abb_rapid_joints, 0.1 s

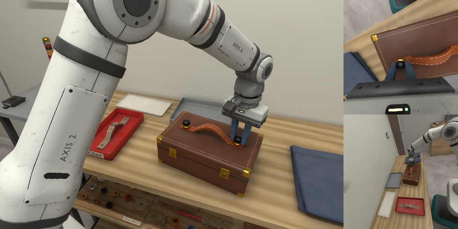R joints 18 27 96 0 58 167, 578 -174 937, -1 0 -100, 9 100 0, 23. Torso joints 423. Camera 58 -292 1355, 68 48 -56, 56 -83 -1
MoveAbsJ [18.4,27.5,95.6,-0.5,57.6,167.3], vmax, fine, tool0;
g_MoveTo 23.4;
Set_torso [422.8];

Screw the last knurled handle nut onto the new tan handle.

MoveAbsJ [18.2,27.4,95.5,-0.5,57.7,167.5], vmax, fine, tool0;
g_MoveTo 33.4;
